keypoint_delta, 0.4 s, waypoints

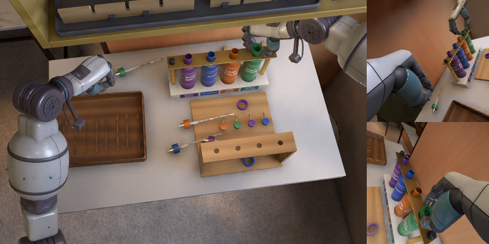R 228 971 594, -2 100 6, -81 -5 58, 30, tips 22 31 153, 30 81 155, 6 82 154. L -216 925 455, 17 95 26, -54 31 -78, 0, tips 17 -47 149, 28 -57 153, 9 -55 82. Base. Camera 1195, 0 94 34, 100 0 0

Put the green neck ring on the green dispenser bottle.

R500516500488500509513501491t502511498i500492498m500498499 L500500500t503492497i503504498m500500496 B500500500
